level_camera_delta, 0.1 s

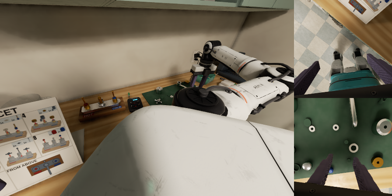R 329 377 557, -1 100 3, 99 0 15, 55. L -231 170 -38, 0 100 0, 32 0 95, 128. Base. Head -71 39. Camera 494, 0 63 77, 100 0 0

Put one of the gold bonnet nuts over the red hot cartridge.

R559512501499500499500 B500500500
